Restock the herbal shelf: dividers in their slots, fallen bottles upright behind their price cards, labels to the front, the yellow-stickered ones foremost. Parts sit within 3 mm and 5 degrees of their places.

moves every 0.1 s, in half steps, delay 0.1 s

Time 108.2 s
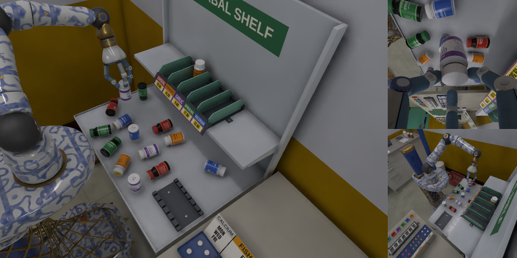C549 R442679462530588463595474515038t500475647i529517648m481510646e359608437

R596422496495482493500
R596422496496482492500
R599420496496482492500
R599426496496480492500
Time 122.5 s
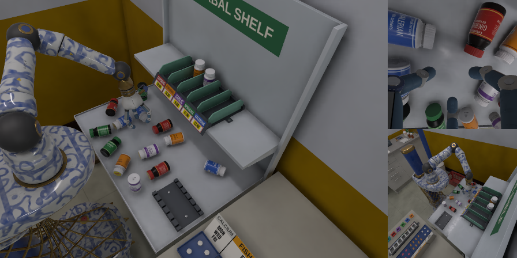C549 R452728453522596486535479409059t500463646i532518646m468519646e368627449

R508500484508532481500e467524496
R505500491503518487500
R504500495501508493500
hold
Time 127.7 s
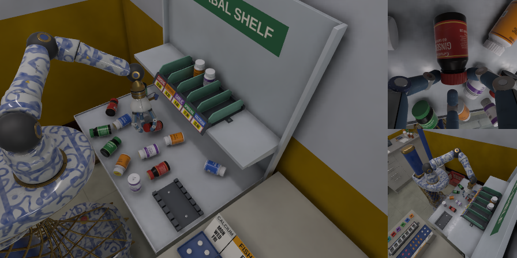C549 R457729446511593464538462416037t500473646i528516648m482511647e379637453

R492434504472440516500
R500422510476440511500
R507410516481440508500e467458483
R512402520485442506500e468452479
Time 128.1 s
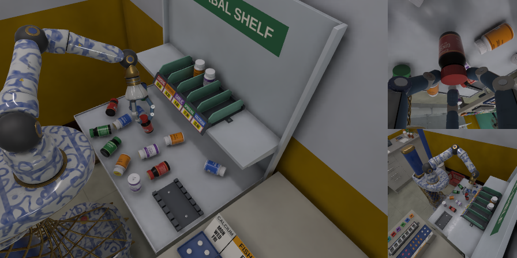C549 R457713447521586453575455451037t500473646i528516648m482511647e374630451

R515396525486444504500
R517390530489446504500
R516388531490450502500
R516388531492450501500
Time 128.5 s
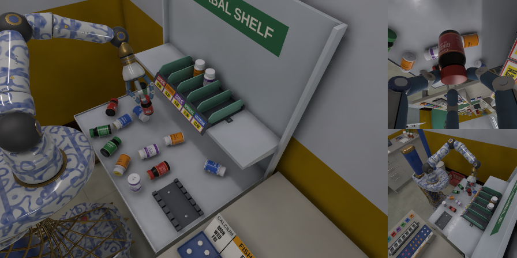C549 R460690453537583458589456491037t500473646i528515648m482511647e368617445

R515388535492450501500e489444466
R518388538490452500500
R526394544490452500500
R536402550490448500500
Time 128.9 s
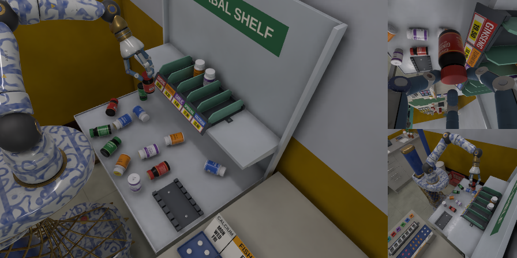C549 R465665462550581469586457528037t500473646i528515648m482511647e366603437

R554420557488448498500
R568440566490448497500
R583462573493448496500
R591482572493452496500e579512518
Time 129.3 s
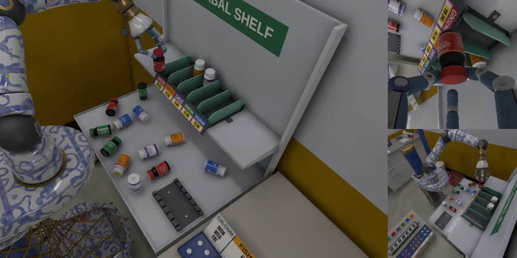C549 R478649475560579485568461563037t500473646i528516648m482511647e376596433

R586498565495462496500e575524522
R574510555497472497500
R552514537500484497500
R530514520501494498500
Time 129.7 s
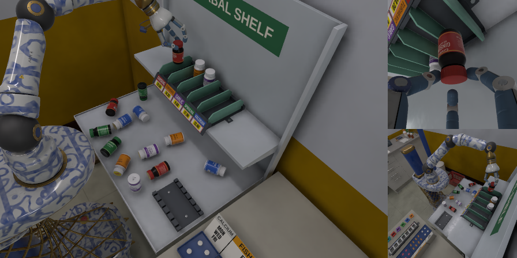C549 R496648489563577496549464579037t500473646i528516648m482511647e393600437

R512510510
R503504503
hold
hold
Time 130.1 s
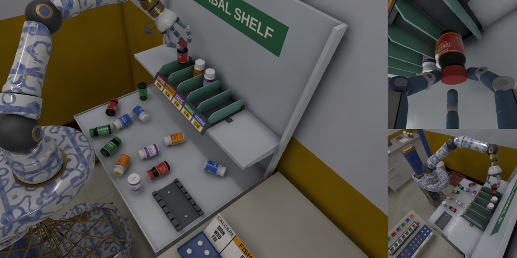C549 R498650491564577497548463580037t500473646i528515648m482511647e397603439

R508510506502500501500
R517522514502502504500
R529538524503504505500
R537548528503504505500
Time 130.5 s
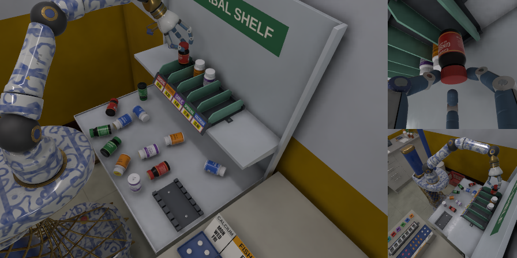C549 R501653493562578498549463579037t500473646i528515648m482511647e400605440

R532550521503502505500
R524546515503502503500
R512534507
R503522503
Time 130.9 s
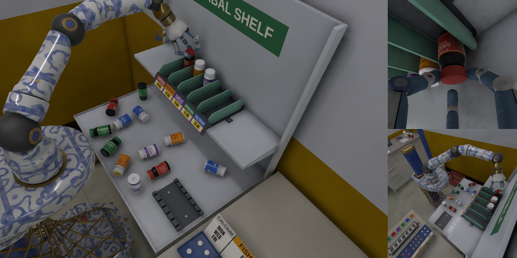C549 R507664497560580497552464577037t500473646i528515648m482511647e410614442

hold
hold
hold
Rt500496500i503502500
Rt500497499
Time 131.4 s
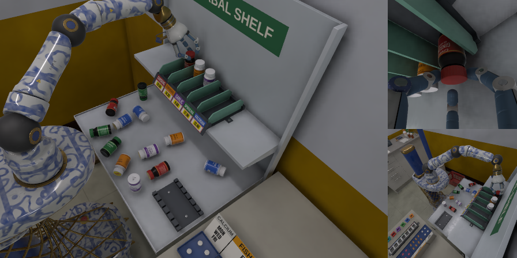C549 R507666497560580498552463577037t500473646i528516648m482511647e410615443

Rt500497499i503502500
Rt500495500i503502500
Rt500493501i502501499
Rt500494501
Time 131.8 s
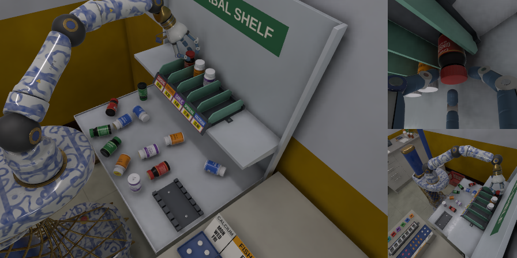C549 R507666497560580498552463577044t500468645i532518648m482511647e410615443

Ri501501499
hold
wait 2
R493490499
R483480499
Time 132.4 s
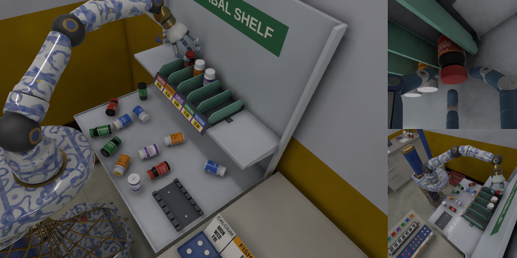C549 R507666497560580498552463577048t500463646i533519647m482511647e410615443

R469476487500494503500
R454480470499488507500
R438488447501480511500e432416460
R425502428499472514500
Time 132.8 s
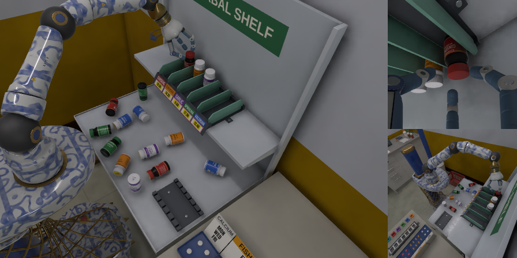C549 R501662494558581501549464579048t500463646i533519647m482511647e403607440

R418516417496466517500
R418528417495464519500
R420540421494464521500
R421550425492466519500
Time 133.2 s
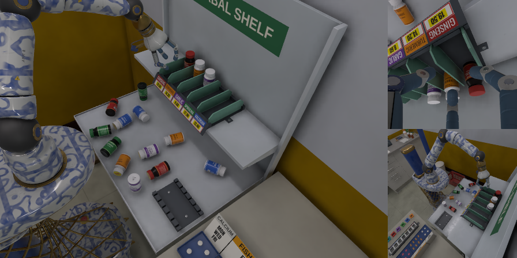C549 R483665478546588513532470590048t500463646i533519647m482511647e391585424

R425558428492466519500
R428564430489466520500
R430572435488466518500e517484467
R431578439488466518500e517492483
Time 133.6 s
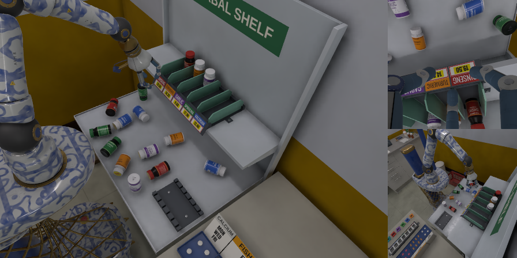C549 R465678462529594518510478597048t500463646i533519647m482511647e393575408

R432582441486466517500
R433582443485466516500
R435584444486466514500
R435586444484466513500
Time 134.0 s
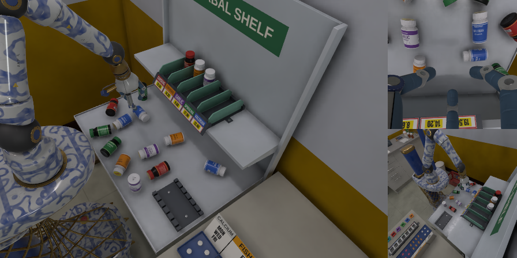C549 R449696449514598514486488598048t500463646i533519647m482511647e397575406

R436586445483468512500
R435584447483468512500
R441578452485470509500
R449566458486476507500
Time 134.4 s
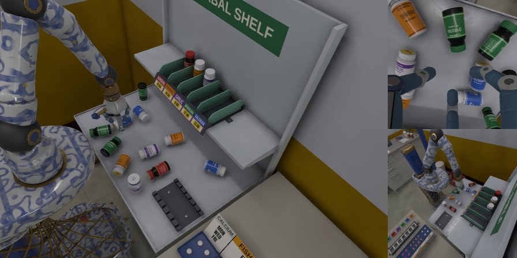C549 R433716437502600504462497592048t500463646i533519647m482511647e404580413

R463546470491484505500
R480526484495490503500
R491510492
R497502497
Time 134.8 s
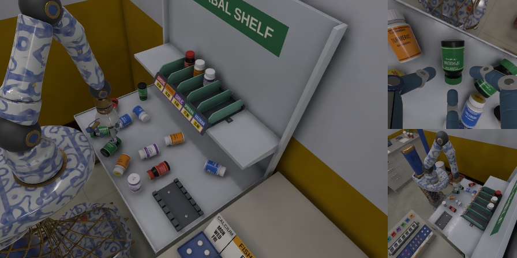C549 R425727430498600497449502586048t500463646i533519647m482511647e409585419

hold
hold
R505506507505500497500
R510512516511500493500
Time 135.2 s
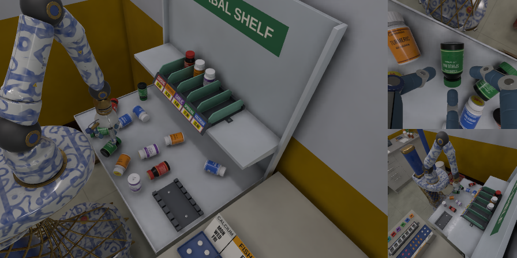C549 R425727430498600497449502586048t500463646i533519647m482511647e409586419

R515520525518498491500
R517528532522498489500
R516536528519500490500
R511542522515500491500e575546497
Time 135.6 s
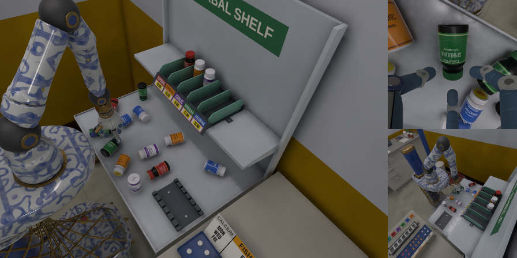C549 R428733436506599509448495585048t500463646i533519647m482511647e420589418

R505538512e562542499
R502526501e536528504
R498514499503500500500e517516504
hold
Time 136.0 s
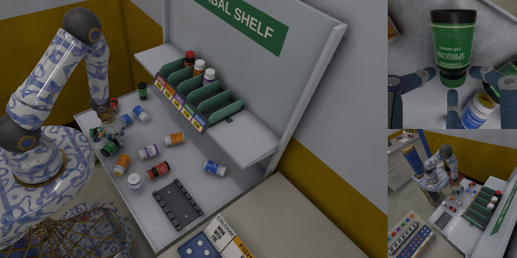C549 R429740438508599514448492585048t500463646i533519647m482511647e431597418

hold
hold
Rt500503501i497498500
hold
Rt500504501i497498500
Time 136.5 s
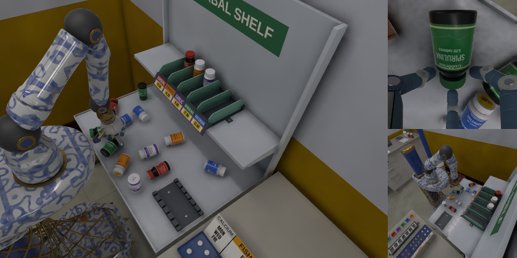C549 R429740438509599515448492585047t500464647i533519647m482511647e432598418

Rt500505500i497498500
Rt500505500i497498500
Rt500506499i497498500
Ri497498500
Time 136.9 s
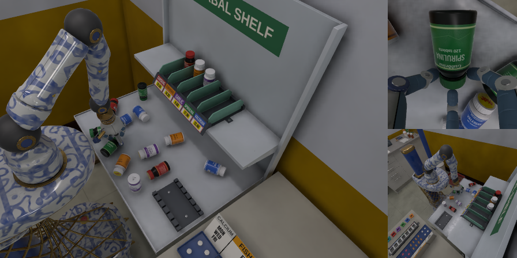C549 R429740438508599515448492585040t500469647i529516647m482511647e432598418

Rt500504499i497498500
Rt500505499i496498500
Rt500506499i496498499
Ri495497499
